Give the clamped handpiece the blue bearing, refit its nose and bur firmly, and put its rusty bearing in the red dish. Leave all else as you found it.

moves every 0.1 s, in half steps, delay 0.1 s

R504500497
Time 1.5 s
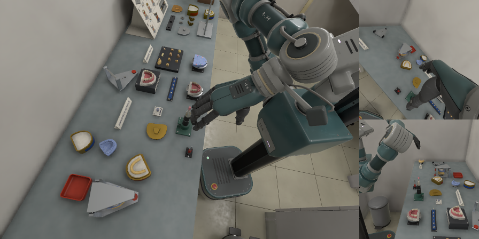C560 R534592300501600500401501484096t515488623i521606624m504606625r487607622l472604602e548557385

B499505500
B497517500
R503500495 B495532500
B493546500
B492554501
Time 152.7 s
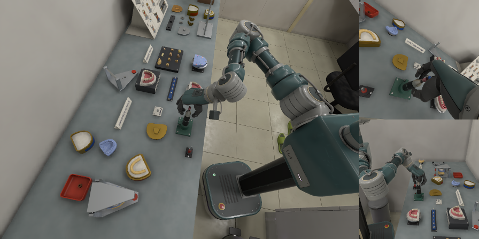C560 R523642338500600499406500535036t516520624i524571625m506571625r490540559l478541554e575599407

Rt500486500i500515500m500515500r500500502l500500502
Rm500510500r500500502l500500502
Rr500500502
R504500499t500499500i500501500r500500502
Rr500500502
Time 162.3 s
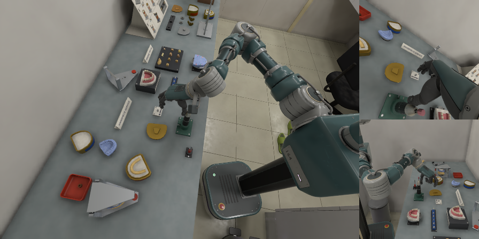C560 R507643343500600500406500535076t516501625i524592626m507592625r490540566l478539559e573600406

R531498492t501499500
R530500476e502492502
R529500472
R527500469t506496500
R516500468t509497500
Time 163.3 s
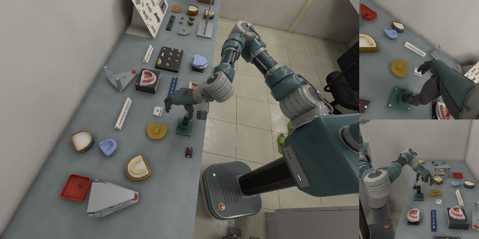C560 R513643338500600500406500534078t517500624i524592626m507592625r490540566l478539559e571598405

R472498526t495504500
R490500532t493504500
R513500534t492502500
R527498513t498500500
R531498490t501499500
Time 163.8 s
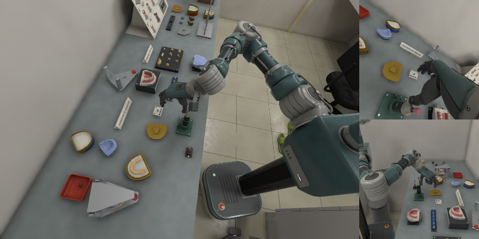C560 R508643345500600500406500535075t514502624i524592626m507592625r490540566l478539559e575600408

R530498476
R529500472t504497500
R527500470
R518500466t509496500
R499500472t508498500
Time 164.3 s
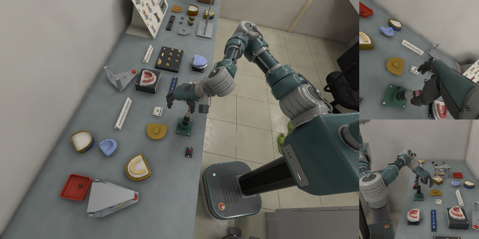C560 R516643342500600499406500534076t511501624i524592626m507592625r490540566l478539559e576600408

R482500481t502500500
R473500499t499501500
R472498513t497501500
R471498522t498502500
R472498524t495504500
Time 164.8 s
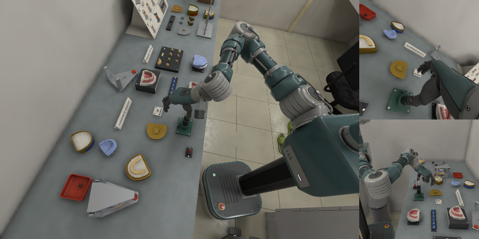C560 R511643338500600499406500534079t519498624i524592626m507592625r490540566l478539559e571599405

R483498517t492504500
Rt492502500
Rt499500500
hold
R501500496t502499500
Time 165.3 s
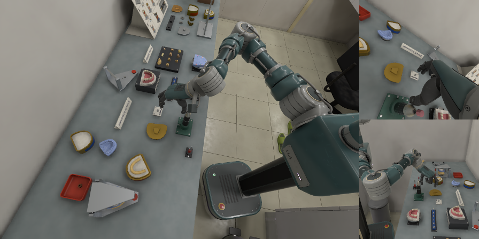C560 R507643342500600499406500535075t513502624i524592626m507592625r490540566l478539559e572600406

hold
hold
hold
hold
R510500512
R519500525
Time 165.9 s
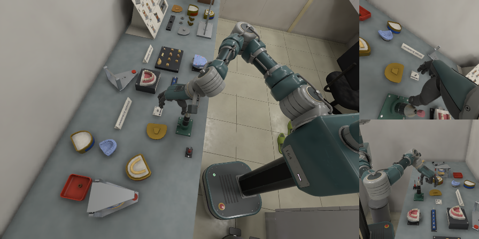C560 R507643343500600500406500534076t515502624i524592626m507592625r490540566l478539559e573600406

R527500515
R531500494
R530500478e502494502
R531500470t502496500e495488497
R526500467t506494500e489492494
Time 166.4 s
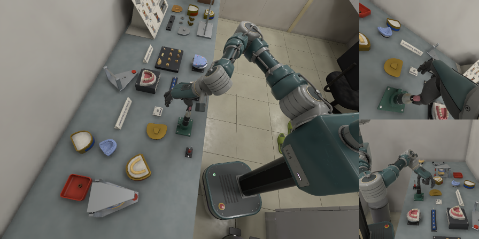C560 R513643344500600499406500535071t509506624i524592626m507592625r490540566l478539559e577600408

R520500466t509493500
R498500470t509497500
R480500481t502500500
R474500501t499501500
R474498513t498502500
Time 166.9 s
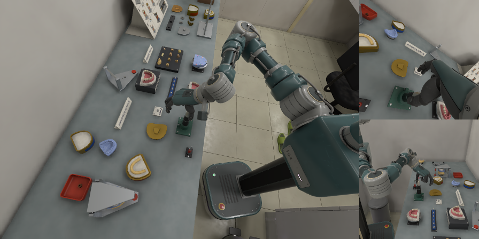C560 R513643337500600500406500534078t517499624i524592626m507592625r490540566l478539559e571598405

R473498519t498502500
R470498526t495505501
R488500533t493506501
R513500534t492504500
R527496513t498501500
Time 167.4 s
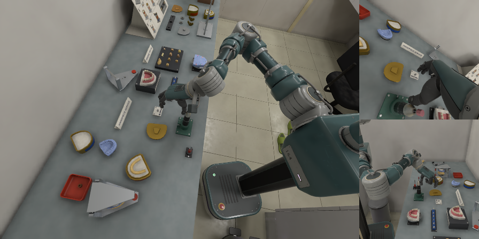C560 R508643344500600500406501535075t515502625i524592626m507592625r490540566l478539559e573599406

R531496490t501499500
R530498476
R529500472t503496500
R529502468t506490499
R530502464t508485499
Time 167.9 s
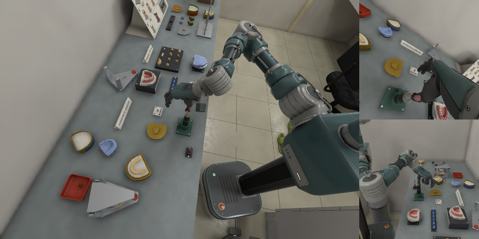C560 R513643344500600499406500535064t509514625i524592626m507592625r490540566l478539559e576600408

R524502467t510481499
Rt513476499
Rt508491499
Rt499502500
Rt497506501
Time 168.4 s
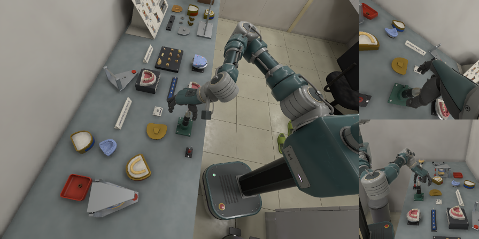C560 R517643338500600499406500534083t519494624i524592626m507592625r490540566l478539559e573599406

Rt496506501
R504498499
R504498501t499502500
hold
hold
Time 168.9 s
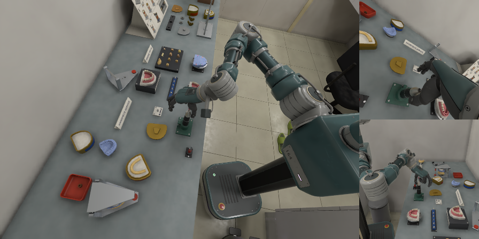C560 R517643340500600500406500535076t515501625i524592626m507592625r490540566l478539559e574599407

R502498500
hold
Rt500501500m500499500
R509498494500486500500t500505500i500496500m500495500
R517498491500468500500
R523498492500460502500t500505500i500496500m500495500
R523498492500460502500t500505500i500496500m500495500
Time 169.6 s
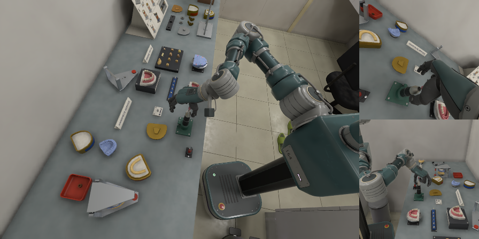C560 R518643339500600500403500524069t515505624i524589626m507588625r490540566l478539559e578600409

R519500492500464500500i500496500m500495500
R515500491500470500500t500504500i500495500m500495500
R511500494500478500500t500504500i500495500m500495500
R509498496500486500500t500504500i500495500m500495500
Rt500504500i500495500m500495500
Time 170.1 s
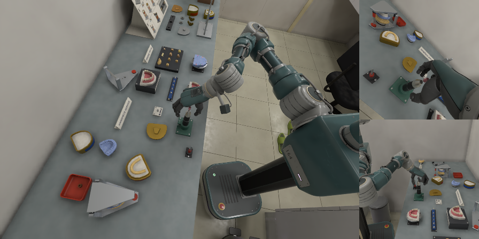C560 R522643338500600500400500494056t515511624i524582626m506581625r490540566l478539559e586602412

R504498497t500504500i500495500m500495500
Rt500504500i500495500m500495500
Rt500504500i500495500m500495500
Rt500504500i500494500m500496500
Rt500504500i500494500m500496500
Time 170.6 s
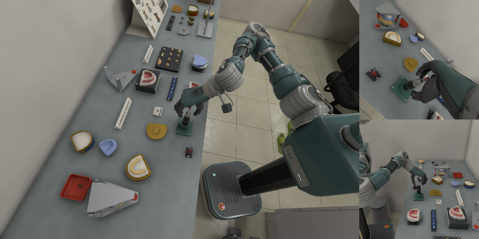C560 R523643337500600500400500492040t515518624i524574626m506572625r490540566l478539559e587602413

Rt500504500i500494500m500496500
Rt500504500i500494500m500496500
Rt500505500i500494500m500496500
Rt500505500i500494500m500496500
Rt500505500i500494500m500496500
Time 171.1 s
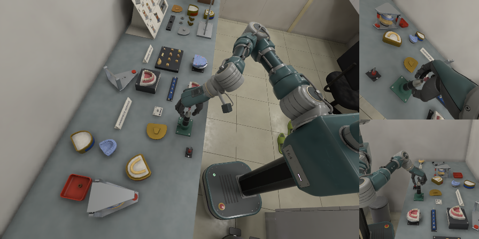C560 R523643337500600500400500492028t515523624i524565626m506567625r490540566l478539559e587602413

Rt500505500i500494500m500496500
Rt500505500i500499499m500495500
Rt500505500m500495500
Rt500500499m500495500
Rt500506498i499495499m500498499
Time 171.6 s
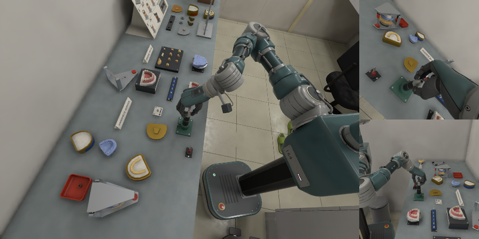C560 R523643337500600500400500492017t515529625i524561625m506560625r490540566l478539559e587602413

Rt501515496i498491498m499495497r500500498l501500498
Rt501518495i498490497m499493496r500500497
Rl501501497
Rr500500497
Rr500500497l501500498
Rl500500498
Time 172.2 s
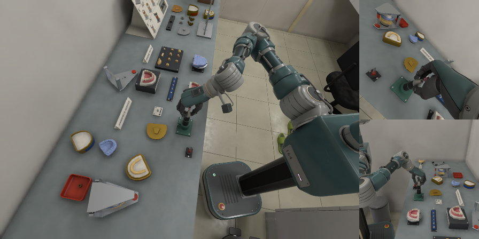C560 R523643337500600500400500492014t515531624i524560625m506559625r490540562l479540556e587602413

Rt501516495r500501497l500500498
hold
Rr500501497l500501498
R501500494
hold
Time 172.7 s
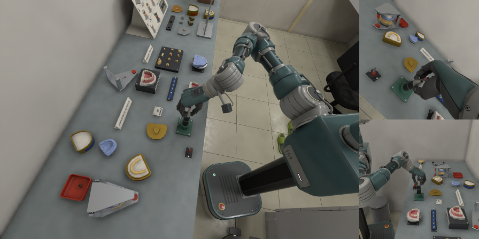C560 R523643337500600500400500492014t515531624i524560625m506559625r490541558l478541553e587602413

Rr500501499l500501498
Rt501518494i498491497m500493497
Rt502521493i498489496m500492496r500501499
Rt502523492i498488496m500491496r500501499
R501498496500506500500
R503498495500516500500i498489496
R503498495500526500500
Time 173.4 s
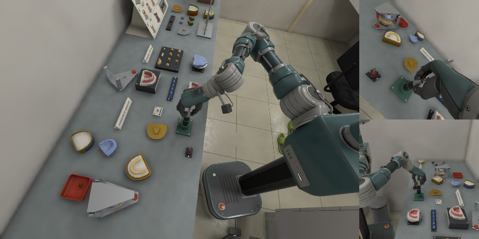C560 R523643337500600500400500494014t514531624i524559625m506559625r490543556l478542551e586602412

R504498497500534500500
R504498497500536500500e471486485
R504498497500536500500
R502498498500538500500t507522493m500489495
R502498498500538500500
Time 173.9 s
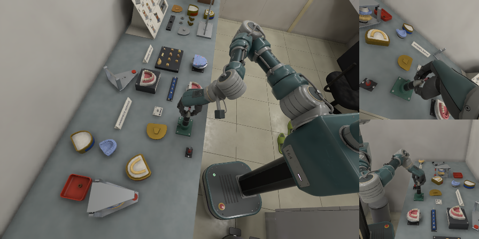C560 R523643337500600499403500522013t510532624i524558625m506561625r490543556l478542550e578600409

R504498497500538500500t510522493m499487494
R504498497500538500500
R504498499502538500500t513521493
R504498499502534500500
R504498499500526500500t515521493
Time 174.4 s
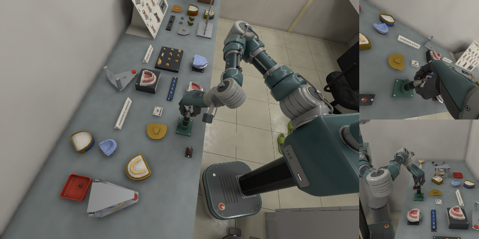C560 R523643337499600500417500556011t508533623i525557625m506561625r490543556l478542550e566597402

R504498499500496500500
Rt516521492m500486493
Rt509521492
hold
hold
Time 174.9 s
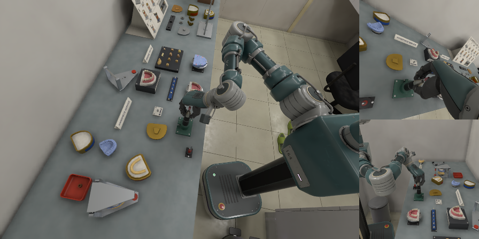C560 R523643337499600500418500557012t516532624i525558625m507562625r490543556l478542550e567598402

Rt505516495i497493498m499489495
Rt502505498i499498499m500496498
Rt500499500i500501500m500501500
Rm500501500
Rt501499500i500501500m500502500
R502500498t500498500i500501500m500502500
Rt500495500i500505500m500504500r500499501l500499501
Ri499507500r500499502l501497503
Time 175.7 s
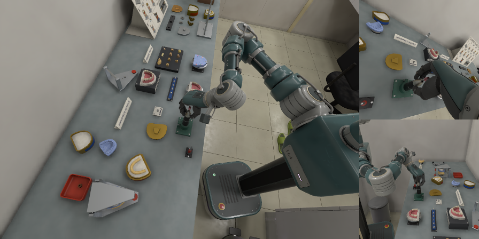C560 R523643337499600500418500557018t516529624i525561625m506564626r490543556l478542550e567598402

Rt500498500i499505500r500498506l500499504
Ri499502500r500499504l500499503
Rl501499505
Rr500498503l501499504
Rr500498503l501500504
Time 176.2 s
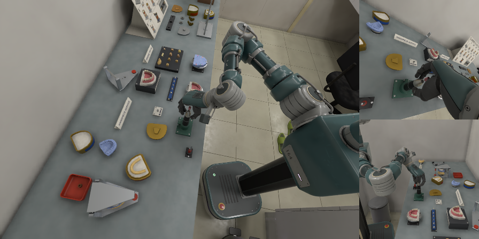C560 R523643337499600500418500557027t515526624i524567625m506568626r490541561l478539555e567598402

Rr500499503l500500502
hold
R504496497t500497500i500503500m500503500r500501501
R504488499t500492500i500509500m500508500r500501501
R502478500t500489500i500511500m500511500
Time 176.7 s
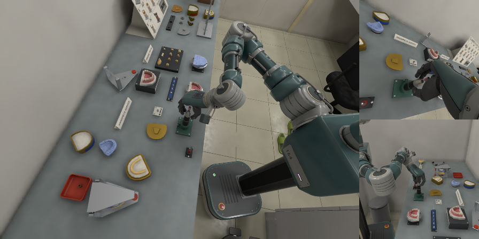C560 R523643337500600500418500557030t515524624i524569625m506569626r490540565l479539559e567598402

R502460500
R504444497r500500501
R506440499
R506442499
R506454501
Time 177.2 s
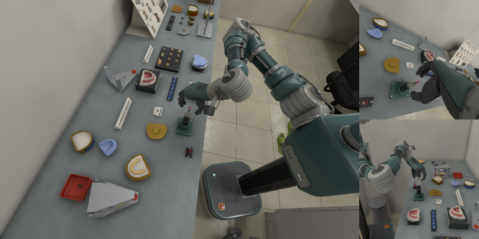C560 R523630337499600500418500557049t515515624i524579625m507579626r490540566l479539559e567594402

R507468503
R505482503
R504490501
R504494497
R502496498
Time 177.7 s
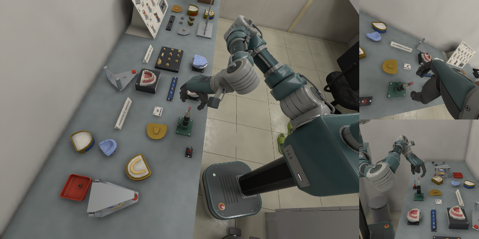C560 R524624338499600500418500557049t515515624i524579625m507579626r490540566l479539559e567592402

hold
hold
R504498497
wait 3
Rt504502501i500504500m500501500
Rt528515499i501519498m500512501r500500505l500500502
Rt549538487i502540491m500535500r498510535l500499513
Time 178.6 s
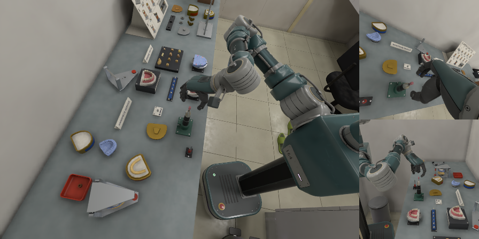C560 R524624338499600500418500557050t518516625i524582625m507580626r490540566l479539559e567592401

Rt548558469i502553476m499556489r494552553l493522540
Rt520567456i501542475m498556477r493596529l483565536
Rt491554461m498536477r495587499l479577512
Rt484530478i500509491r498547482l487557488
Rt493509494i499499501m499504497l497518490
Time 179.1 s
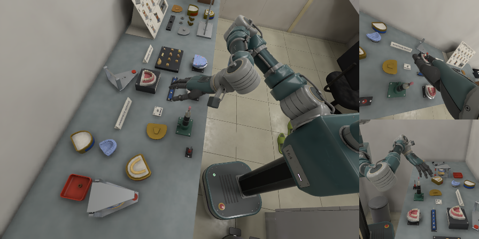C560 R524624338499600500418500557033t565597577i526641599m505650605r483633609l460607598e567592401

Rt498493506i494478519m499479516r500494504l500504496
Rt493478513i491445530m499431521r502456516l502482510
Rt480465512i492419522m501401487r505414496l511442507
Rt466459501i497434508m502421457r506417459l517426479
Rt466458497i501463498m502464457r505453447l514447461
